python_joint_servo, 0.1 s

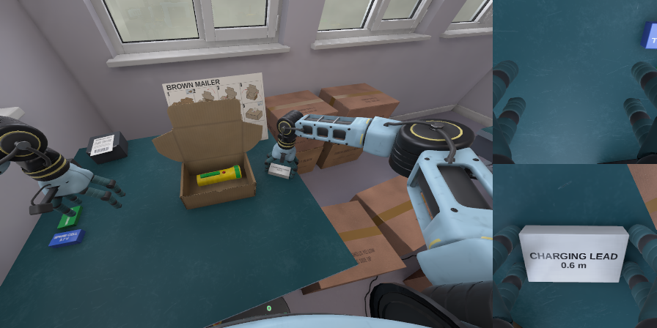R joints 93 38 -109 78 -84 73 -24, 550 -220 16, 0 0 -100, -45 -89 0, 86, tips 19 -51 131, 19 52 131, -19 52 131, -19 -52 131. L joints 82 79 -76 113 -89 97 128, 418 356 132, 0 0 -100, -6 100 0, 93, tips 19 55 131, 19 -55 132, -19 -55 132, -19 55 131. Torso joints 573. Base. Head -9 47. Camera 132 -12 532, 67 -11 -74, -16 -99 0
right.servo_j([1.619, 0.657, -1.909, 1.360, -1.464, 1.278, -0.426])
right.gripper.move(0.086)
right.move_thumb(0.019, -0.051, 0.131)
right.move_index(0.019, 0.052, 0.131)
right.move_middle(-0.019, 0.052, 0.131)
right.move_ring(-0.019, -0.052, 0.131)
left.servo_j([1.437, 1.382, -1.322, 1.977, -1.552, 1.686, 2.227])
left.gripper.move(0.093)
left.move_thumb(0.019, 0.055, 0.131)
left.move_index(0.019, -0.055, 0.132)
left.move_middle(-0.019, -0.055, 0.132)
left.move_ring(-0.019, 0.055, 0.131)
torso.move(0.573)
base.move(0.000, 0.000, 0.000)
head.move(-0.157, 0.825)

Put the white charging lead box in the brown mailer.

right.gripper.move(0.074)
right.move_thumb(0.019, -0.045, 0.131)
right.move_index(0.019, 0.045, 0.131)
right.move_middle(-0.019, 0.045, 0.131)
right.move_ring(-0.019, -0.043, 0.131)
left.gripper.move(0.094)
left.move_index(0.019, -0.055, 0.131)
left.move_middle(-0.019, -0.055, 0.131)
